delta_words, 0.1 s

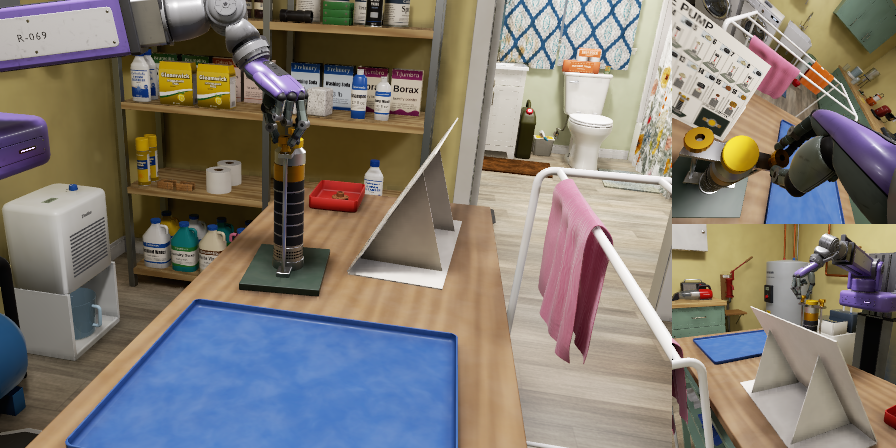R -79 218 1035, -1 100 1, 90 1 -44, 19, tips 14 30 122, 24 64 123, 6 65 123, -8 28 67, -17 30 58. Base. Camera 503, 2 34 94, 100 -5 0

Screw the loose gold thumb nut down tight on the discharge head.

R right 1 tipnear 1 cw 29 close 15t504516495i498492498m500491497r500500498l500500500 B500500500
